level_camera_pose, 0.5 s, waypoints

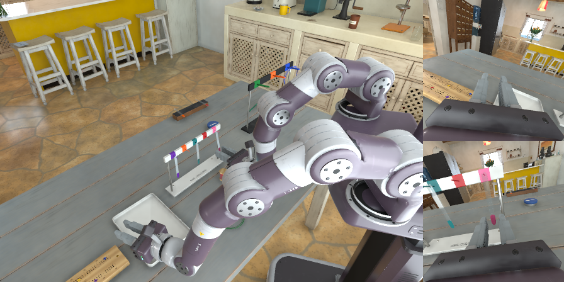R 27 724 847, -71 10 70, 71 1 71, 26. L -262 683 461, -88 13 46, 46 -3 89, 26. Base. Camera 812, -1 62 79, 100 2 0
R507681462429510570571501571026 L434671365412513546546497589026 B500500500

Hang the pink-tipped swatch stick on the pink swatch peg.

R519677450
